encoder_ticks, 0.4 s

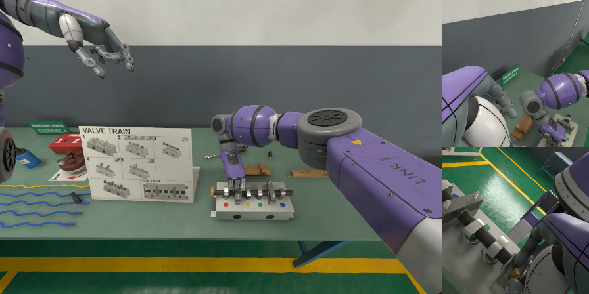R joints 96 6 -109 56 117 -103 -147, 427 -57 108, -5 -1 -100, -97 -26 5, 9, tips 17 30 106, 17 64 108, 7 44 74, -10 40 66. L joints 91 41 -20 73 102 -111 13, 461 224 488, -40 -49 -77, -77 64 0, 25, tips 15 -19 125, 15 -75 125, 6 -43 74, -10 -40 66. Torso joints 513. Base. Head 0 42. Camera 117 0 574, 74 0 -67, 0 -100 0
3145,2121,804,2685,3382,879,379,9,17,30,106,17,64,108,7,44,74,-10,40,66,3080,2512,1822,2876,3213,789,2197,25,15,-19,125,15,-75,125,6,-43,74,-10,-40,66,513,0,0,2048,2047,2530

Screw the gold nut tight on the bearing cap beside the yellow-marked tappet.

3145,2122,804,2686,3383,880,381,0,17,35,106,19,56,108,7,44,74,-10,41,65,3079,2512,1822,2876,3213,789,2197,25,15,-19,125,15,-75,125,6,-43,75,-10,-40,66,513,0,0,2048,2047,2529
